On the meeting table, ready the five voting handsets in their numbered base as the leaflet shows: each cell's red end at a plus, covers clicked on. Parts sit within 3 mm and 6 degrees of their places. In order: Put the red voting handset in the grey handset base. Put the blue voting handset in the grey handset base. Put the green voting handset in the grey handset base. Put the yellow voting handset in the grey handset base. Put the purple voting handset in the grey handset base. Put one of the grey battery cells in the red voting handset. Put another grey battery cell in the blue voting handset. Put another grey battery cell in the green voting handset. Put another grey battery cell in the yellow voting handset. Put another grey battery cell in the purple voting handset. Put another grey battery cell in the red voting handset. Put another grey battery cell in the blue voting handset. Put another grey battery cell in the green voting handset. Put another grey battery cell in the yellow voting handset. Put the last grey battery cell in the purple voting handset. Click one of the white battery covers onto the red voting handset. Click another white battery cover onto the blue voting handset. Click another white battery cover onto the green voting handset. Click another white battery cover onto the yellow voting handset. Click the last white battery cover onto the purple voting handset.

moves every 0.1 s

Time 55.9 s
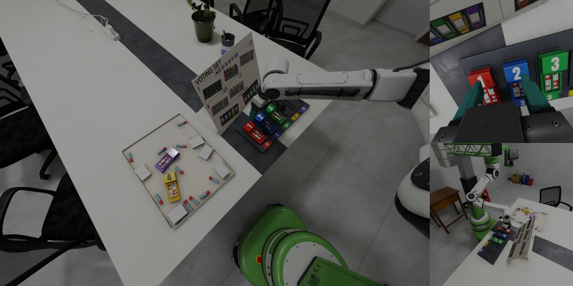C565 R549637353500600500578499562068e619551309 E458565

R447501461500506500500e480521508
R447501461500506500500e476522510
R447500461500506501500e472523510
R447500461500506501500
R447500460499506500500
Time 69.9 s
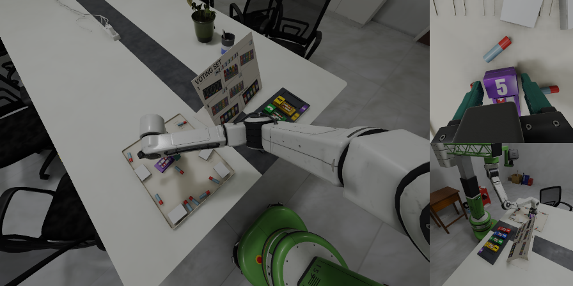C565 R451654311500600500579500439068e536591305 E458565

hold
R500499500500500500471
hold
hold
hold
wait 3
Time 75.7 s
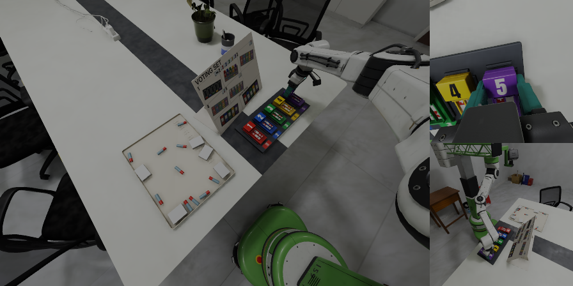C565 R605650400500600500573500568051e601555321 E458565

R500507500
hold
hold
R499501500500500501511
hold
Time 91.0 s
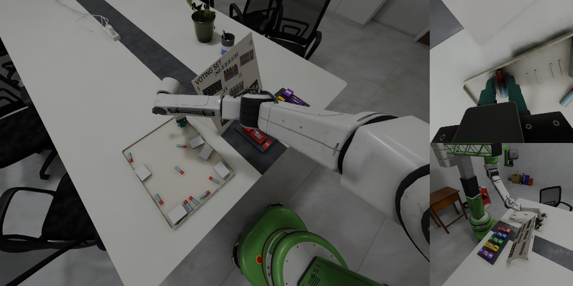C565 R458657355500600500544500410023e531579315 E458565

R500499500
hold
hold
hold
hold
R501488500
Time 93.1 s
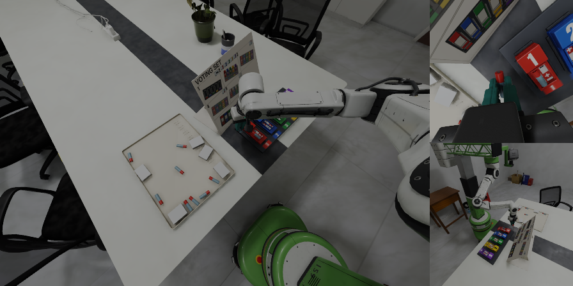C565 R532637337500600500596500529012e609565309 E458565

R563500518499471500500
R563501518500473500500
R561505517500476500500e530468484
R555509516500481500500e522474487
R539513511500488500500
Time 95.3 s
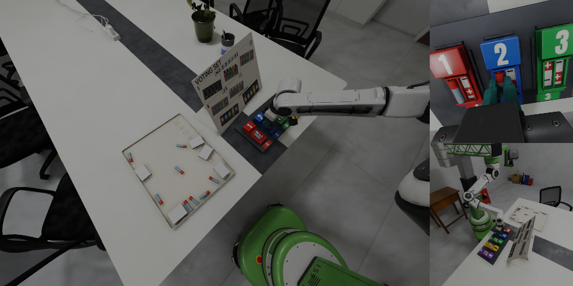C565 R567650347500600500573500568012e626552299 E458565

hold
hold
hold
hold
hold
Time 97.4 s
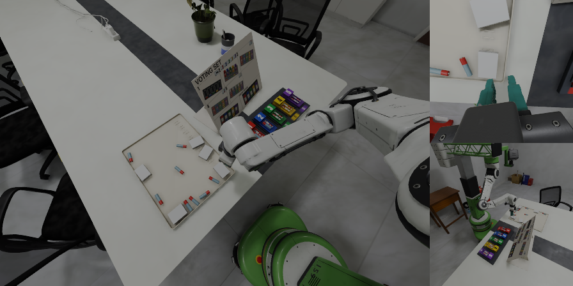C565 R513638294500600500553500585024e599572312 E458565

R458514458500495500500
R463521463500496500500
R477524476500497500500
R490523490
R498514498
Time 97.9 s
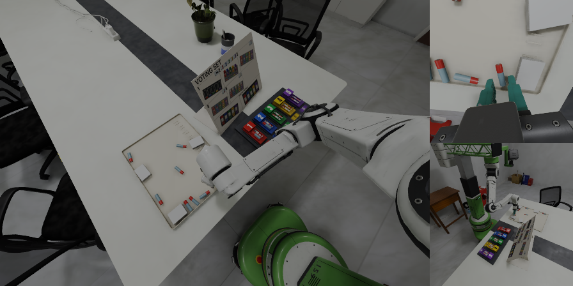C565 R500648281500600500548499588024e580585310 E458565

hold
hold
hold
hold
R500505500500498500500
R500511500500497500500
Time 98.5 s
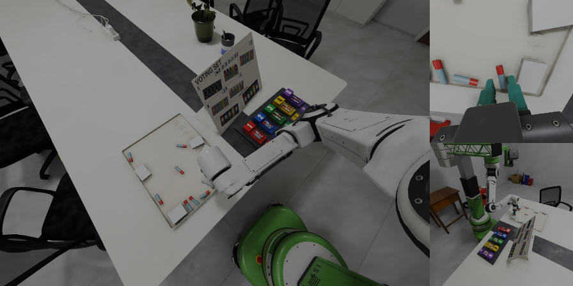C565 R500651281500600500547500588024e580585309 E458565

R500514500
R500514500500499500500
R500512499
R501510500
R500505500
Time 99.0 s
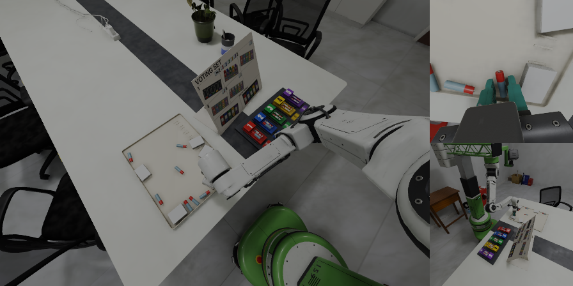C565 R500657281500600500545500589024e579586309 E458565

hold
hold
R500500500499500500476
hold
hold
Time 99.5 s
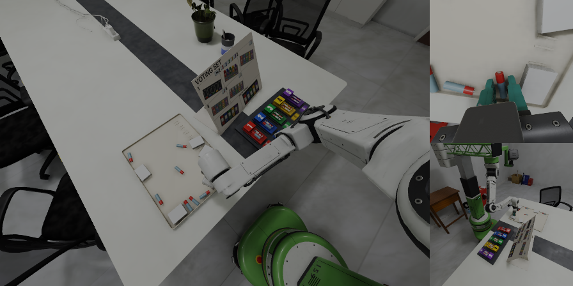C565 R500657281500600499545500589024e579586309 E458565

hold
hold
hold
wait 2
R501489500
R502476501
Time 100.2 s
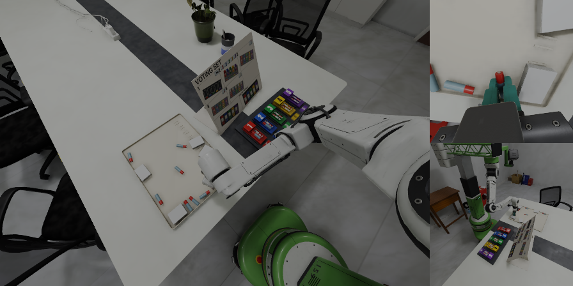C565 R500656281500600499545501589012e580586309 E458565

R509464509501501500500
R519459519500503500500
R530466530500504500500
R539477538500504500500
R543489542500505500500
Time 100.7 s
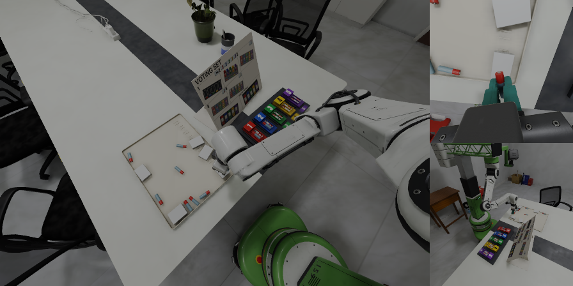C565 R512638293499600500550500587012e595573313 E458565

R545496544500506499500
R545499544500506499500
R545499544500506500500
R545500544500506500500
R545500545500506500500
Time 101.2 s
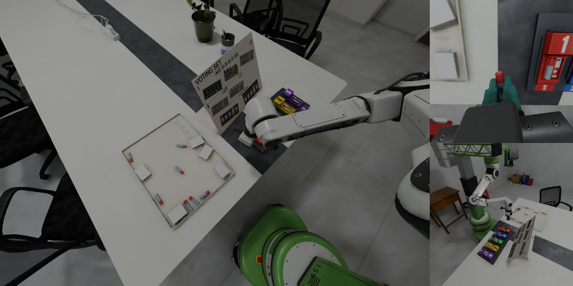C565 R536637316500600500559500581012e618556306 E458565

R544499544500507500500
R544499544500507500500
R545500544500506500500
R545500545500506499500e512479495
R545500544500505499500e508481498
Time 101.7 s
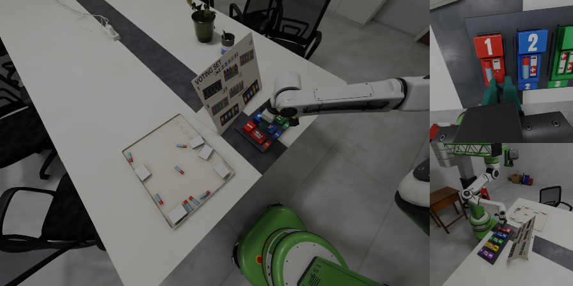C565 R557638337500600499567501574012e628544301 E458565

R544501544501505500500e505486499
R543505542501505500500
R538509538500504500500
R526513526
R514515514
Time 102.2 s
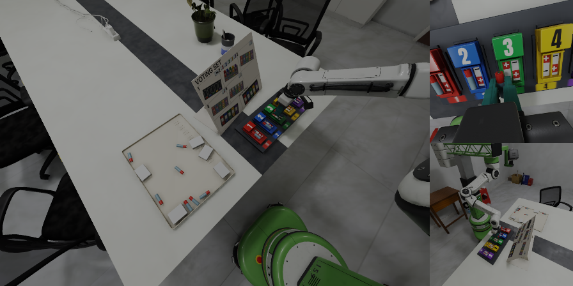C565 R579641359500600499573501568012e628542302 E458565

R505510505
hold
R500500500
hold
hold
R500504500
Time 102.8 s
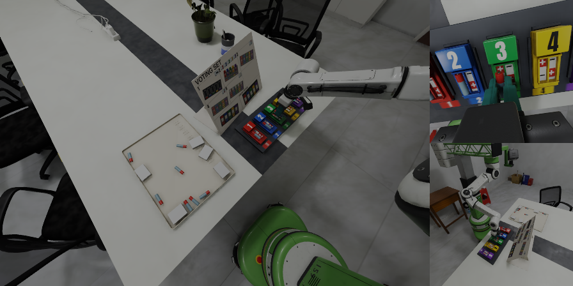C565 R582644361500600499573501568012e627543302 E458565

R500509500
R500511499
R500510499
R500508500
R500506500
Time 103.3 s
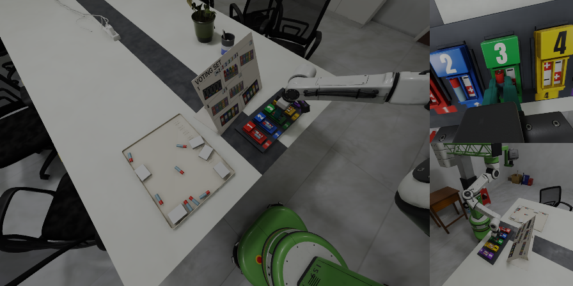C565 R582649361500600499573501568012e626547302 E458565

hold
hold
hold
R500500500500500500511
hold
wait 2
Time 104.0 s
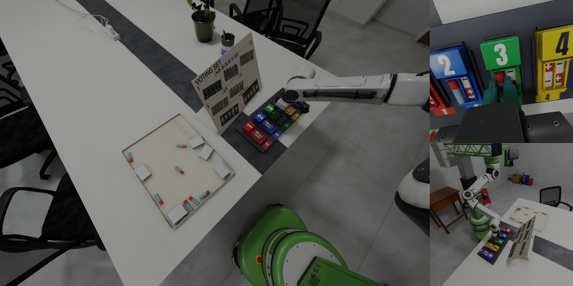C565 R582650361500600499573501568017e626548302 E458565

hold
hold
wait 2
R499490499
R495479497e505484501
R481473489
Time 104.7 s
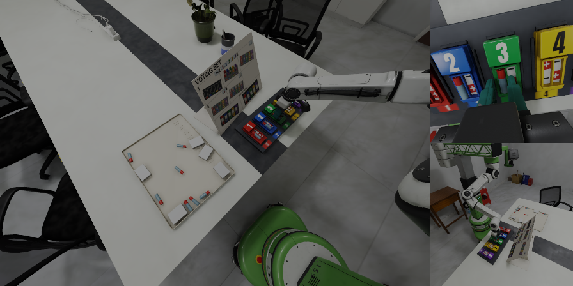C565 R581646361500600499573501568023e627544302 E458565

R466474480500499500500
R455481474
R450489472500498500500
R447496470500498500500e485512513
R447499469500498500500e482512516
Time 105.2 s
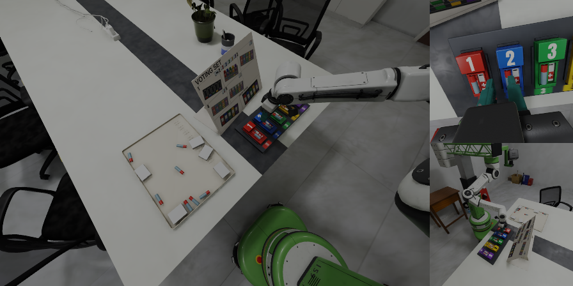C565 R560638349500600500572500570023e624545306 E458565

R446500469500497500500e478517517
R446500469500497500500e474520517
R447500469500498500500e470521518
R447500469500498500500e466521518
R447500469500497500500e462522518
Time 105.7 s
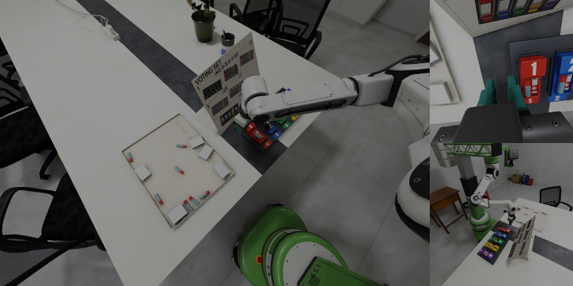C565 R529637331501600500568500573023e609555315 E458565

R446499469500497501500e459521517
R447500469500497501500
R447500469500497500500
R447500470500498500500
R447500470500498500500e446518509
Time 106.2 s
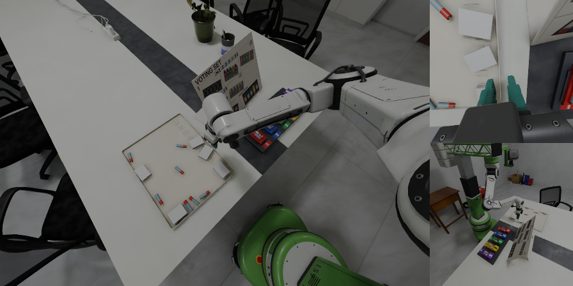C565 R500637315500600500565500576023e585566323 E458565

R447500469500497500500e444516506
R447500469e443514502
R447502469500498501500e443513498
R448505470500498501500
R452514472
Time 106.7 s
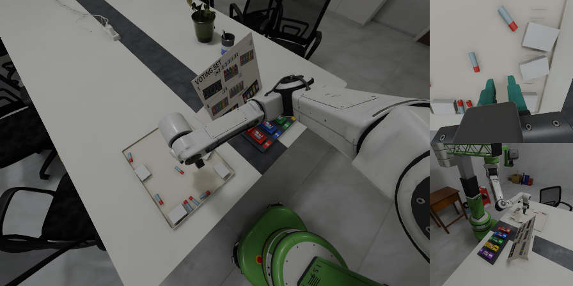C565 R472639298500600500561500579023e554574323 E458565

R460522477500498500500
R475524486
R490521495
R498513499e500503498
R500505500e501499501
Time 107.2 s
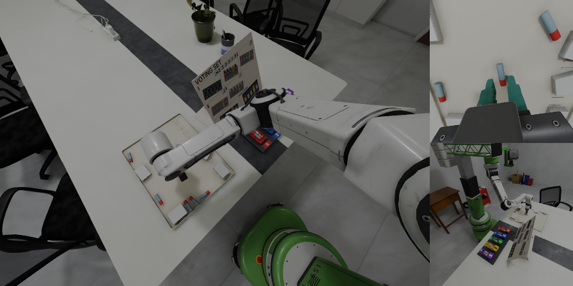C565 R460649292501600500560500580023e541579318 E458565

R500500501500500501500
hold
hold
R501505500
R501510500500501500500
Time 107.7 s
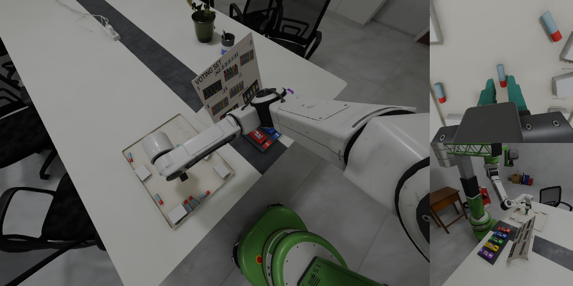C565 R460649292500600500560500580023e541579318 E458565

R501514500
R500514500
R500512500
R500509500
R500505500
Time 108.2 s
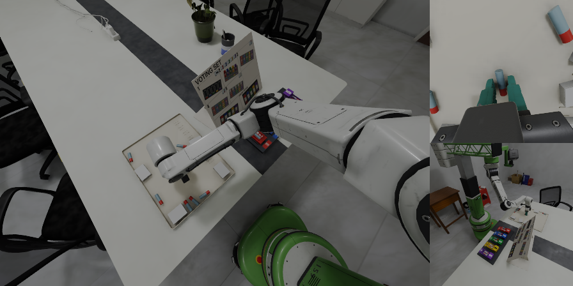C565 R460657292500600500561500579023e541582316 E458565

hold
hold
R500499500500500500477
hold
hold
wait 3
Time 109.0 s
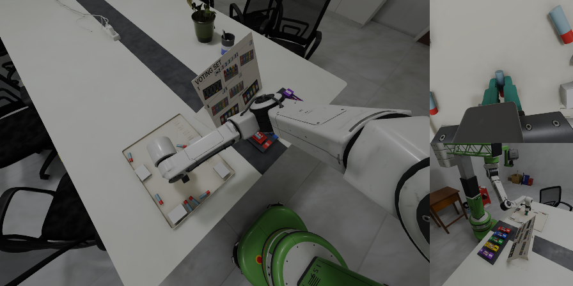C565 R460657292500600500561500579013e541582316 E458565

hold
hold
R501489500
R503476501500502500500
R512463508500509500500e515490511
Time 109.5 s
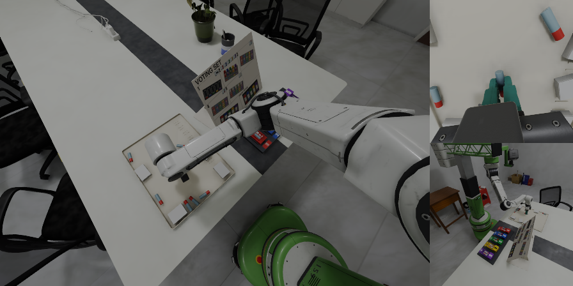C565 R461652292500600500562500579012e542581317 E458565

R524458515500518500500e528491512
R538466523500525500500e544497507
R548478529500530499500e555503499
R554489533499534499500e561506491
R556497533499536499500e561507484
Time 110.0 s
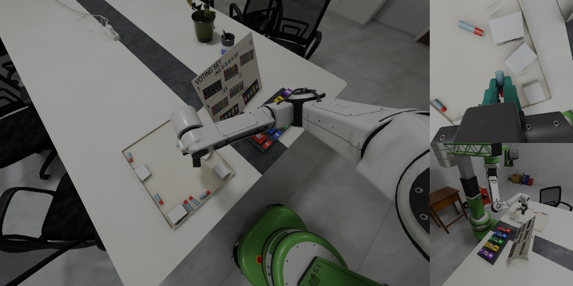C565 R484637306499600500593501536012e566580318 E458565

R556500533500539499500e559507478
R556500534500541499500e554507473
R556500534500542500500e550507470
R556501533500543500500e544507467
R555500533500544499500e537507466
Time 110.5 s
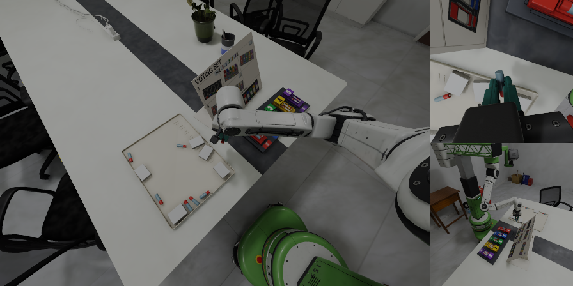C565 R514637324499600500592501461012e595584303 E458565

R555500534500544499500e530507466
R555500533500544499500e524507468
R556500534500545499500e518507470
R555500533500544500500e512507474
R555500533500543500500e508507478
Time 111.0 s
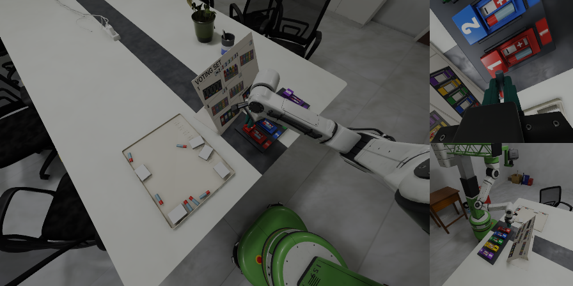C565 R543637342499600500534500406012e606587287 E458565

R555499533500542499500e504506484
R555499534500541499500e502504490
R555500533501540499500e501501496
R555500533501538500500e502498501
R555500534500535500500e502495507
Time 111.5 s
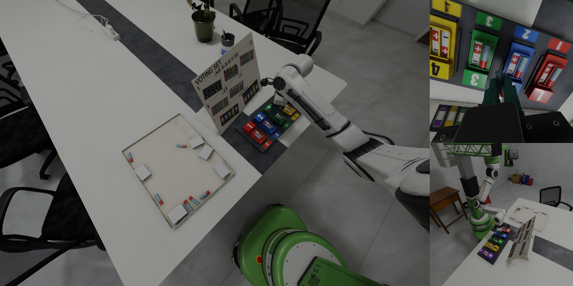C565 R570637358500600500467500406012e608589282 E458565

R554501534500532500500e503492512
R552504532501528499500e503489514
R548508529501524499500e502489515
R533512521501515499500e500492512
R518515512
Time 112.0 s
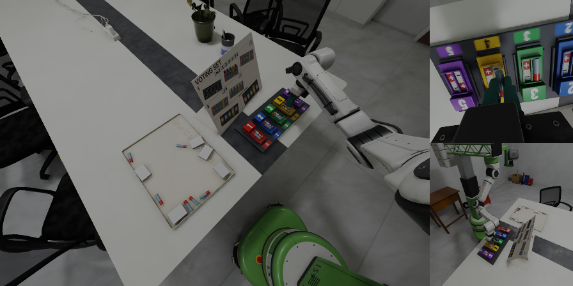C565 R596642374500600499427499432012e609584289 E458565

R507510505
hold
hold
R499500500500500500500
hold
R499504501
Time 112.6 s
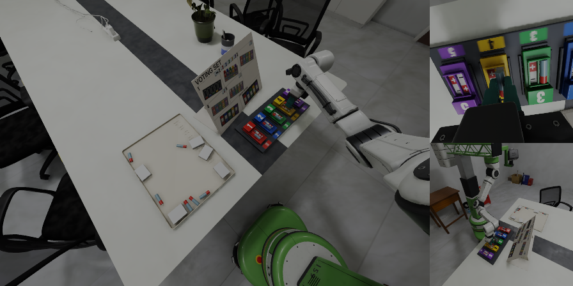C565 R597644374500600500427500432012e608584290 E458565

R498509502
R498511501
R500511500
R501509500
R500506500
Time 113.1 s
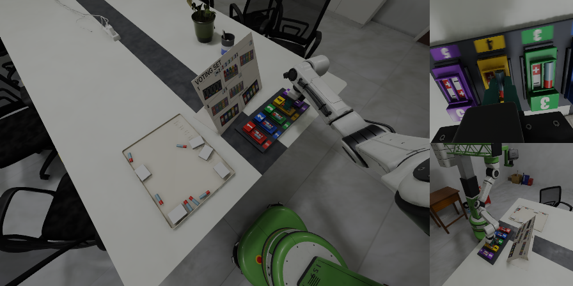C565 R597649375500600500427500432012e606585290 E458565

R500503500
hold
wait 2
R500499500500500500511
hold
hold
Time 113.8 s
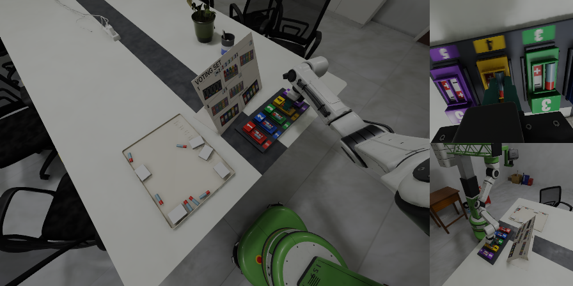C565 R597650375500600500427500432013e606585290 E458565

hold
hold
hold
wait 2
R499490499
R495479496500498500500e507497497
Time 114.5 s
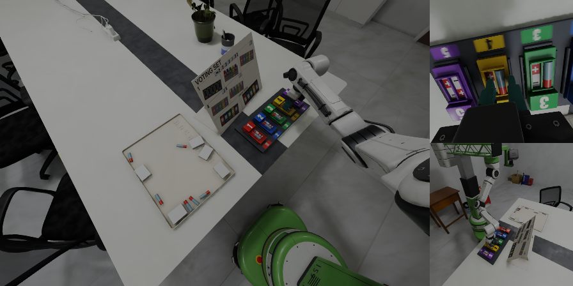C565 R596647375500600500427500432023e606585290 E458565

R481473487500490500500e509499491
R466474478500479500500e506503487
R454481471500470500500e503506486
R449490468499464500500e501506487
R446497466499459500500e501504491
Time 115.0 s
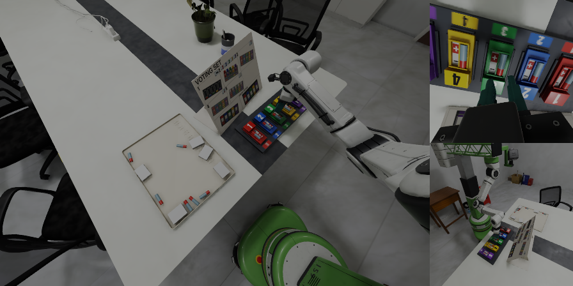C565 R575637362500600501467501405023e609587284 E458565

R446499466499455500500e503501495
R447500466499453500500e504497501
R448500467499452500500e503494507
R448501468499451500500e502491513
R449501469499451501500e499489519
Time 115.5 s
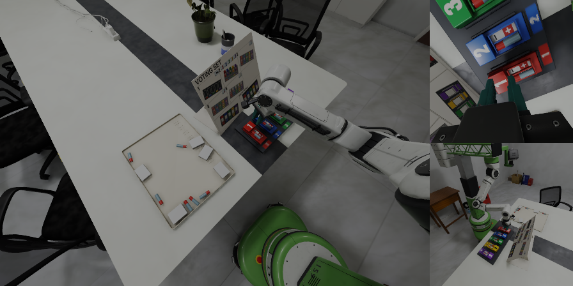C565 R548637344501600500552500415023e611585286 E458565

R450500470499452501500e496489524
R451500471500452500500e491488529
R451500473500452500500
R450500475499452500500
R448500476499452501500
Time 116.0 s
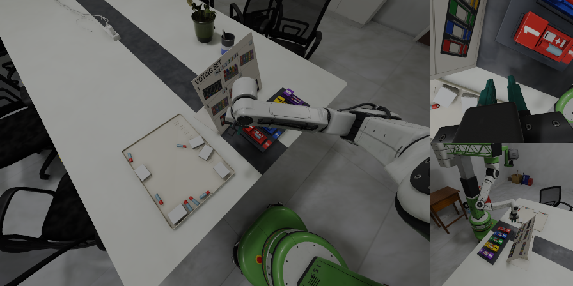C565 R524637331500600500598500478023e604579301 E458565

R447499478500452501500e465487539
R445499480500452500500e457485540
R443500483500452500500e449485538
R440500487500453501500e443485534
R439499492500454501500
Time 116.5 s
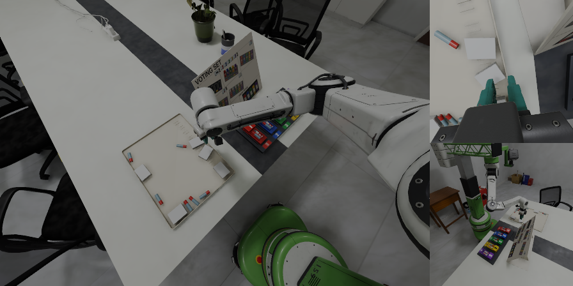C565 R494637321500600500578500563023e579571322 E458565

R438501498500457500500
R439505501500460500500
R443513503500465501500
R451520503500471501500e448493501
R470524503500483501500e467499497
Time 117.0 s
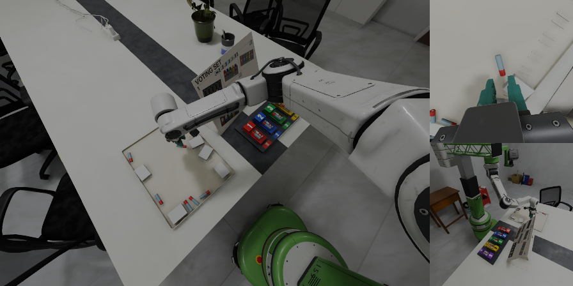C565 R463643321501600500519500598023e546564329 E458565

R488522502500494501500
R499514501
R501505501
hold
hold
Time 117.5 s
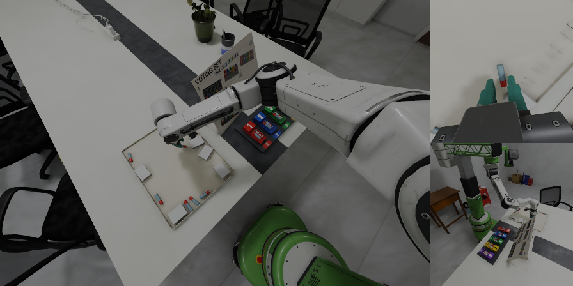C565 R460649322500600500514500599023e542566327 E458565

hold
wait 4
R501505500
R501511500
R501514500
R500514500500499500500
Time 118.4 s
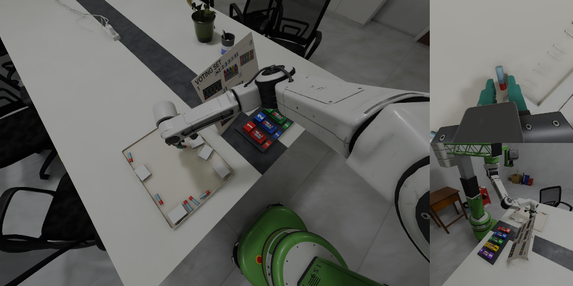C565 R460653322500600500514500599023e542568326 E458565

R500513500
R500509500
R500505500
hold
hold
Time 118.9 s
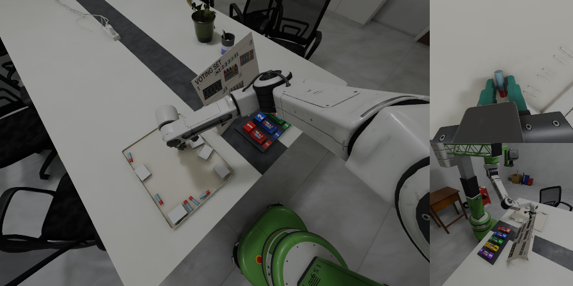C565 R460657322500600500513500599023e541570325 E458565

R500499499500500500477
hold
hold
hold
hold
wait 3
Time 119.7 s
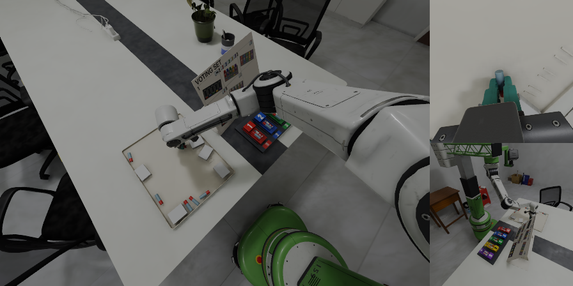C565 R460657322500600500513500599012e541570325 E458565

R501489500
R503476500500502500500
R514463499500510500500e520487511
R528458498500519500500e534488511
R544465497500526500500
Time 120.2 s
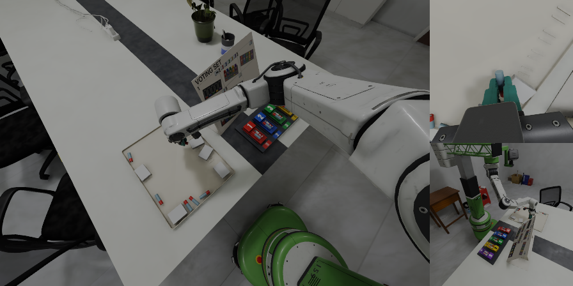C565 R466643321499600500527500596012e550566328 E458565

R556478496500531499500
R563490495499536499500
R564496497499538499500e566514478
R565500502499540499500e565513472
R565501507500543499500e563512466
